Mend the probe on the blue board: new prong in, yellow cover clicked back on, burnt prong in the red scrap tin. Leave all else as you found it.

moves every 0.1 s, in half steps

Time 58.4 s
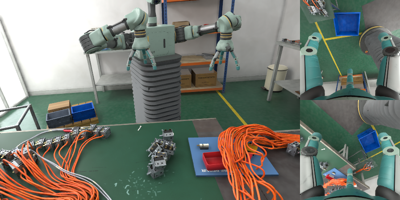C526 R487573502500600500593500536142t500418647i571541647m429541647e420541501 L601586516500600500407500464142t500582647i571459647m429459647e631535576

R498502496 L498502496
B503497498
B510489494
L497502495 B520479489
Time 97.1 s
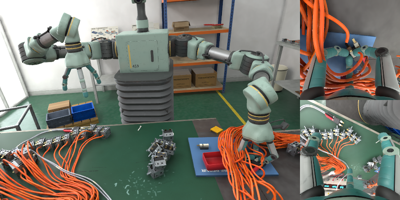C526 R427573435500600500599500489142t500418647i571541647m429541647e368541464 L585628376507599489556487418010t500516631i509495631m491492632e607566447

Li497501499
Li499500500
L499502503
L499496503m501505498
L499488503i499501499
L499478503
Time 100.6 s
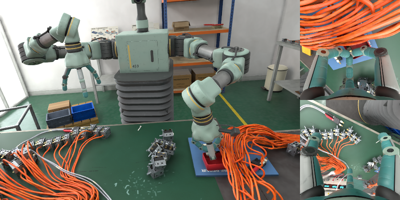C526 R427573435500600500599500489142t500418647i571541647m429541647e368541464 L546621380524597509495511401006t500515632i507495631m493494633e578555427

L501502502
Lt500496497
Li499503499
L501500502
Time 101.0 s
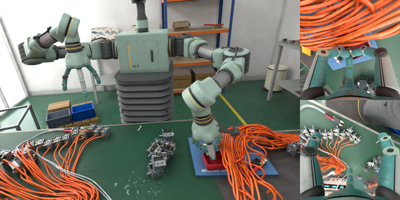C526 R427573435500600500599500489142t500418647i571541647m429541647e368541464 L546621380524597509495511401006t500515632i507495631m492494633e578555427

Lm501503498
Li498503498
Lt500498499i499502499m500502499
Lt500499500i500500501m500500501
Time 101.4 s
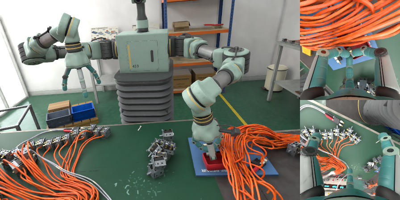C526 R427573435500600500599500489142t500418647i571541647m429541647e368541464 L546621380524597509495511401006t500515632i507495631m492494633e578555427

Lt500502500i501499500m499499500
Lt500503500i503498500m497498500
Lt500505500i506496500m494497500
Lt500505500i509495501m491496500
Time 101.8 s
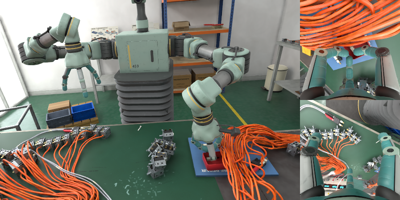C526 R427573435500600500599500489142t500418647i571541647m429541647e368541464 L546621380524597509495511401015t500519632i511493632m488491633e578555427

Lt500502500
Lt500501500
Lm498500500
Li501500500
hold
L499498503
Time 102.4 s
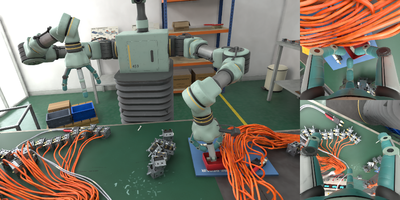C526 R427573435500600500599500489142t500418647i571541647m429541647e368541464 L546621380524597509495511401025t500521632i517490633m482490633e578555427

L500486504500498500500
L501466506498492501500
L501452513495480503500
L501446522492462506500
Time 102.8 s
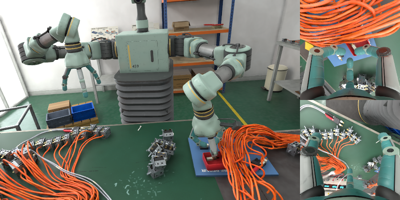C526 R427573434500600500599500489142t500418647i571541647m429541647e368541464 L547615381523597509502509400025t500521632i517490633m482490633e580553427

L500456533490444507500
L500474542489428510500
L500496547489416510500
L501512550492410510500
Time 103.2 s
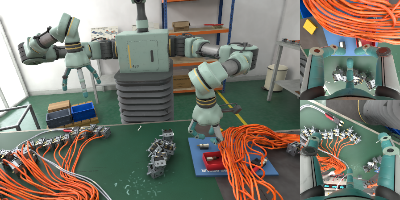C526 R427573435500600500599500489142t500418647i571541647m429541647e368541464 L546611387513599510542504409025t500521632i517490633m482490633e587553431

L502524547494412511500
L501536546498418510500
L502542537499434507500
L499540527500452504500
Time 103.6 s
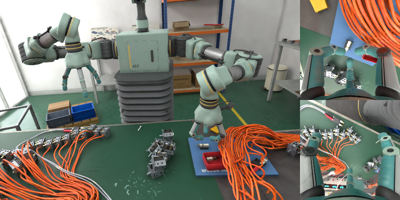C526 R427573435500600500599500489142t500418647i571541647m429541647e368541464 L546616394503599512578505437025t500521632i517490633m482490633e594562436

L499528516499470503500
hold
L500506504
hold
hold
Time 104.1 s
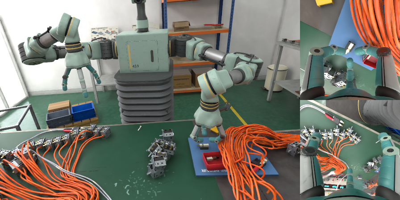C526 R427573435500600500599500489142t500418647i571541647m429541647e368541464 L546619396501599512583506445025t500521632i517490633m482490633e596566438

hold
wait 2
L496518502
L495534503
L495542503
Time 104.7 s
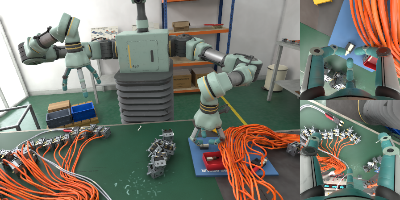C526 R427573435500600500599500489142t500418647i571541647m429541647e368541464 L546622396501599512583506445025t500521632i517490633m482490633e596567438

L496536502
L498528501
L498520501
L499512503
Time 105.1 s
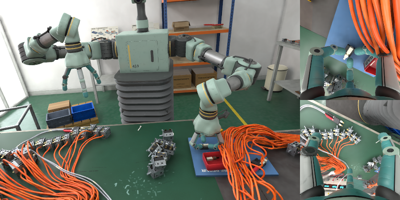C526 R427573434500600500599500489142t500418647i571541647m429541647e368541464 L545627395501599512583506445025t500521632i517490633m482490633e595570438

hold
hold
hold
Lt500496500i496502500m504502500
Lt500495500m505503500
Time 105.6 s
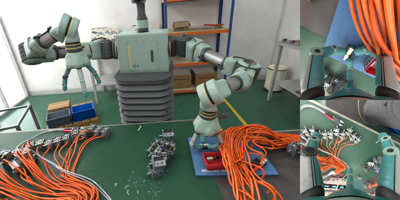C526 R427573435500600500599500489142t500418647i571541647m429541647e368541464 L545627396501599512583506445021t500519632i516491633m484491633e595571438

Lt500495500i496503500
Lt500496500i496503500m505503500
Lt500496500i496503500m505503500
Lt500496500i499500500m502501500
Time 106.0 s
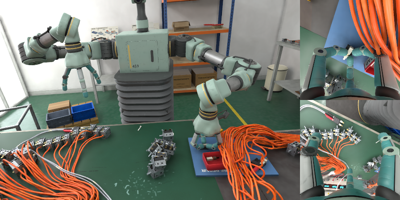C526 R427573435500600500599500489142t500418647i571541647m429541647e368541464 L545627396501599512583506445012t500514633i513493634m489494634e595571438

Lt500495500i500500499m500499499
Lt500499500i498501499m502500499
Lt500499498i495503497m505502497
hold
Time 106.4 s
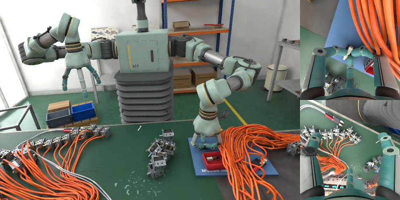C526 R427573435500600500599500489142t500418647i571541647m429541647e368541464 L545627396501599512583506445010t500512633i513492633m490495633e595571438

L499500503m504501498
L501492502
L502480499501504502500i496503498m501498500
L507462497499512503500m500498501
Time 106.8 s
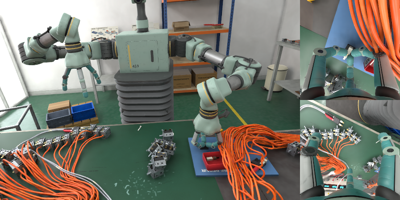C526 R427573434500600500599500489142t500418647i571541647m429541647e368541464 L546625395501599512582506444008t500512632i513492633m492496631e595570438

L513444494499526503500
L524430491497544503500
L533426487495562504500m501501499
L544432482494578505500i497503498
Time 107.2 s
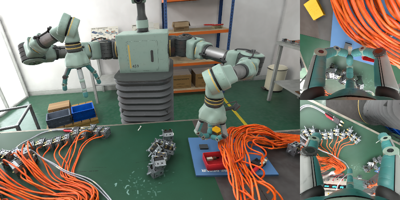C526 R427573435500600500599500489142t500418647i571541647m429541647e368541464 L550614393501599510564507424008t500513632i511493633m492495631e598562438

L549446477494590505500
L554462475493598503500e519456513
L556474474493604503500e518466516
L559484475492606502500e517474514
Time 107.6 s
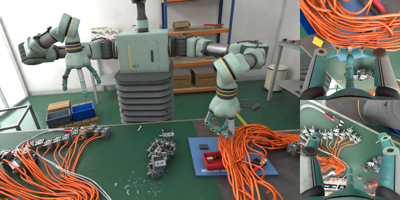C526 R427573434500600500599500489142t500418647i571541647m429541647e368541464 L559607389503600505512504401007t500513632i511493633m493496631e601554440

L559490475494606501500
L558496473495606498500
L558502473495608498500
L558510473494608496500
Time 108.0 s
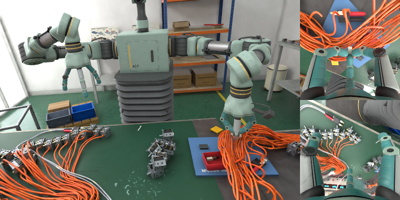C526 R427573435500600500599500489142t500418647i571541647m429541647e368541464 L569606383504600499451502413007t500513632i511493633m493496631e604550443

L556514474496608495500
L556520474495606494500i499504498
L554524475496604491500
L551536476496594491500
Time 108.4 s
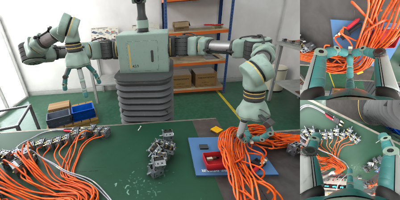C526 R427573434500600500599500489142t500418647i571541647m429541647e368541464 L579610379506600494410503457007t500513632i512493633m493496631e607549446

L544546482496582491500
L533548487497560493500
L521542493497540495500
L510524498499520498500
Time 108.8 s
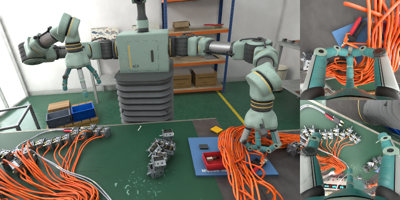C526 R427573434500600500599500489142t500418647i571541647m429541647e368541464 L585617376507599490401506490007t500513632i512493633m493496631e608552447

hold
L499502503500502500500
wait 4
L496500502
hold
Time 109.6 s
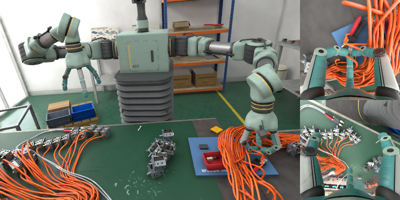C526 R427573434500600500599500489142t500418647i571541647m429541647e368541464 L585618376507599490400506492007t500513632i512493633m493496631e608552447

hold
hold
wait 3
L499506498519522489500
L500514496539542480500
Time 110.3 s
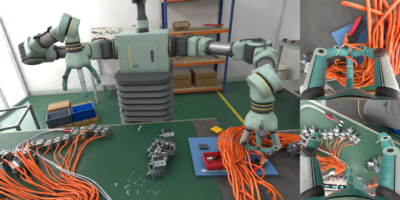C526 R427573435500600500599500489142t500418647i571541647m429541647e368541464 L585618376508599492400507494007t500513632i512493633m493496631e607552446

L497520495546550476500
L498520496538540482500
L498520501524524489500
L502518504
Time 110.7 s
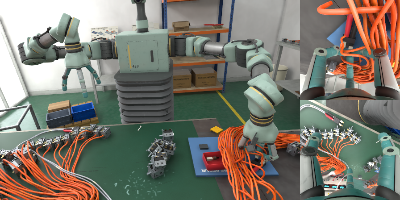C526 R427573434500600500599500489142t500418647i571541647m429541647e368541464 L585622375519597512404516522007t500513632i512494633m493496631e594551435

hold
hold
L498502501
hold
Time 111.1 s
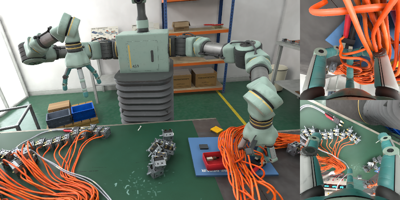C526 R427573435500600500599500489142t500418647i571541647m429541647e368541464 L586623375520597513404517524007t500513632i512494633m493496631e593551434

hold
hold
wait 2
L501506506498506496500
L501510506498510492500
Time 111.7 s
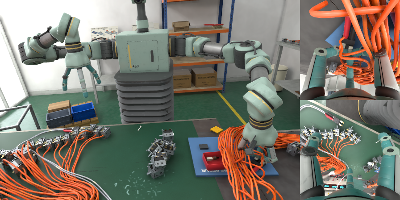C526 R427573434500600500599500489142t500418647i571541647m429541647e368541464 L586623375520597513404517524007t500513632i512494633m493496631e593551434

L501512506498510492500
L500512504499506494500
L499510503
L497508503
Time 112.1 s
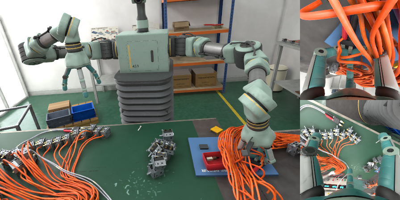C526 R427573435500600500599500489142t500418647i571541647m429541647e368541464 L586625376525596511406521528007t500513632i512494633m493496631e593552434

L495506503
L495506503
hold
L499504503
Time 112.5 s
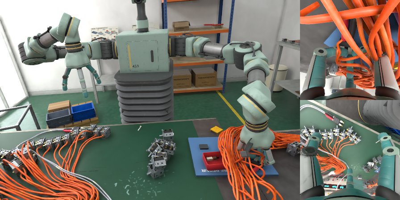C526 R427573435500600500599500489142t500418647i571541647m429541647e368541464 L586626376525596511406521528007t500513632i512493633m493496631e593552434

L501502502
L502502499
hold
hold
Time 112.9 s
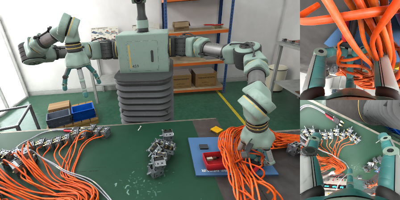C526 R427573435500600500599500489142t500418647i571541647m429541647e368541464 L586626375525596511406521528007t500513632i512494633m493496631e592553434

L499504503
hold
L498506505
L500506504
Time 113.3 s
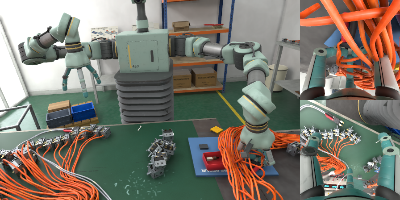C526 R427573435500600500599500489142t500418647i571541647m429541647e368541464 L586626375525596511406521528007t500513632i512494633m493496630e592553434

hold
hold
L500504504t500499499i499501499
L500502504t500499500i499500500
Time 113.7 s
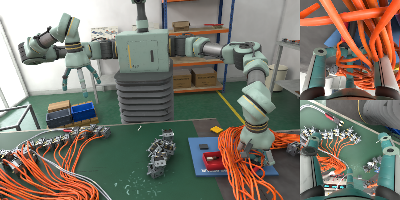C526 R427573435500600500599500489142t500418647i571541647m429541647e368541464 L586626375525596511406521528007t500513632i512493632m493496630e592553434

L498500505t500502500i501499500m499499500
Lt500503500i503499500m497498500
L498498505t500503500i503499500
L498494505500498500500
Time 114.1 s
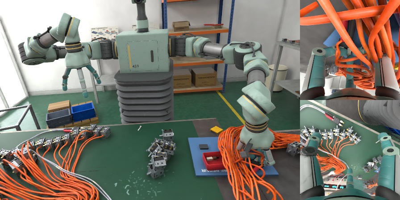C526 R427573434500600500599500489142t500418647i571541647m429541647e368541464 L586626376525596511406521528012t500516632i514492632m491495630e593553434

L497484503497492499500
L499476503494484501500m497498501
L498468501488462499500i499500500m496498502
L497466499482438499500m496498502
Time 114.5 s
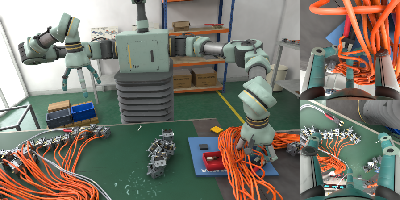C526 R427573434500600500599500489142t500418647i571541647m429541647e368541464 L585622376524597511404522515015t500516632i515492632m488493631e594551435

L497466499478416499500
L497468497474404501500
L497470499474398501500
L497470497477394502500
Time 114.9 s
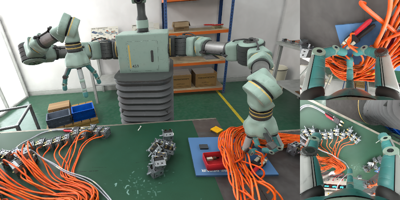C526 R427573434500600500599500489142t500418647i571541647m429541647e368541464 L585617375518598508411520458016t500516632i514492632m486492632e596550437

L497472499477394502500
L497474497479392503500
L497478497481394502500
L497480497482392504500
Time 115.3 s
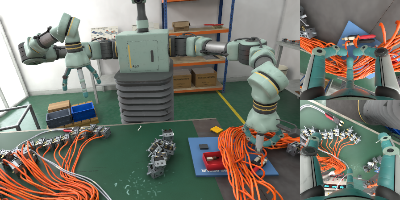C526 R427573435500600500599500489142t500418647i571541647m429541647e368541464 L584612374512599505453511412016t500516632i514492632m486492632e598550438

L497486499485392505500e506518504
L497492499485392507500e506520504
L497500497488392508500
L497508497488394508500
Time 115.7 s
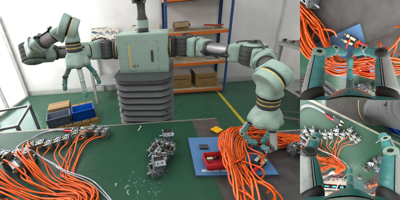C526 R427573435500600500599500489142t500418647i571541647m429541647e368541464 L584611373505600503515502401016t500516632i514492632m486492632e600553440

L497520497490396507500
L497530499493402508500
L497536499496422506500
L498532501498444505500
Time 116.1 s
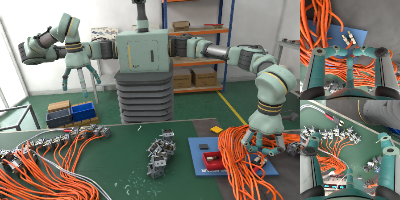C526 R427573435500600500599500489142t500418647i571541647m429541647e368541464 L584616372500600501564500423016t500516632i514492632m486492632e601558441

L496522502499470503500
L496510502498486501500
hold
L499500503
hold
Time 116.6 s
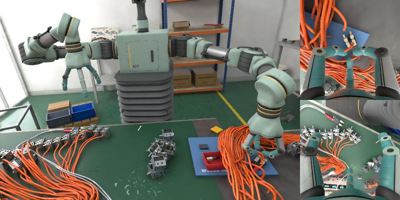C526 R427573435500600500599500489142t500418647i571541647m429541647e368541464 L583618372500600500571500429016t500516632i514492632m486492632e601560441

hold
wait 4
L504500500497468499500t500509500i507496500m492496500
L511502499495434498500t500516501i515491502m485491502
L517502499494408496500t500517504i516491505m484491505
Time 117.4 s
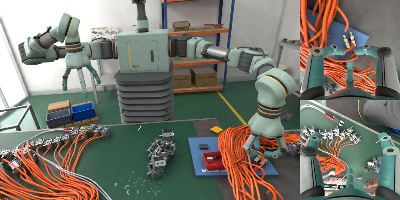C526 R427573434500600500599500489142t500418647i571541647m429541647e368541464 L584618372500600499580499440032t500525633i520489633m480488633e602561441

L517502499492402497500
L516502497493408499500
L514502498493416499500
L509502500494438501500
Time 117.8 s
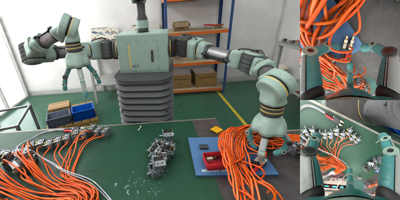C526 R427573435500600500599500489142t500418647i571541647m429541647e368541464 L587618371503600496600497491055t500535636i531483637m469482637e603563442

L505504502496460500500
L503508501497480499500
L500514500
L498522501
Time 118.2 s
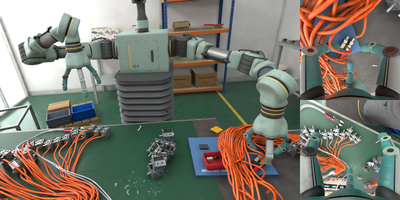C526 R427573435500600500599500489142t500418647i571541647m429541647e368541464 L588619371504600494599496510055t500535636i531482637m469482637e603564443

L499528503
L499530503
L499528503
L498522501
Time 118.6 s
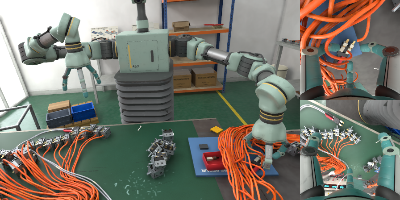C526 R427573434500600500599500489142t500418647i571541647m429541647e368541464 L588624371504600494599496510055t500535636i531482637m469482637e603567443

L498514501
L500508500
L502504499
L502502499
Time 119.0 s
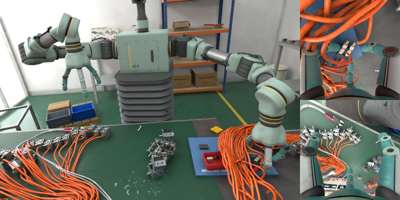C526 R427573434500600500599500489142t500418647i571541647m429541647e368541464 L589626370504600494599496510055t500535636i531482637m469482637e602568443

L501500497
hold
L500502500
L500502500
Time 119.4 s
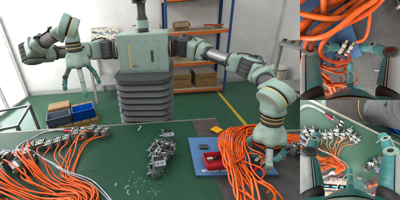C526 R427573434500600500599500489142t500418647i571541647m429541647e368541464 L589626370504600494599496510055t500535636i531482637m469482637e602568442

L500500500
L499496503
L498492505
L494480507501506502500
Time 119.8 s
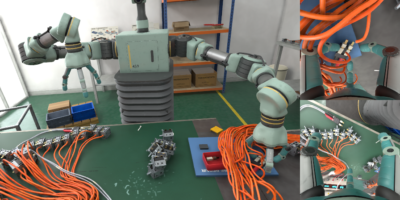C526 R427573434500600500599500489142t500418647i571541647m429541647e368541464 L589625370504600494599496510055t500535636i531482637m469482637e602567442

L492470506499518503500
L485468505501544506500
L479474507501568511500
L477482506501576511500
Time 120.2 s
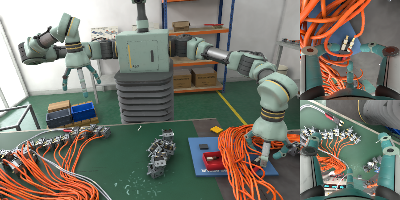C526 R427573435500600500599500489142t500418647i571541647m429541647e368541464 L587621370500600494599500489055t500535636i531482637m469482637e603565443

L479486507499568512500
L485492507499544507500
hold
hold
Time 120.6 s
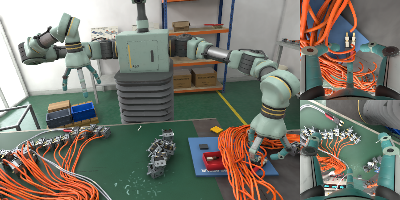C526 R427573434500600500599500489142t500418647i571541647m429541647e368541464 L584619371493600495591504459055t500535636i531482637m469482637e604563443

hold
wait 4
L492476521500502500500i499500499m501500499
L484452542
L476440571
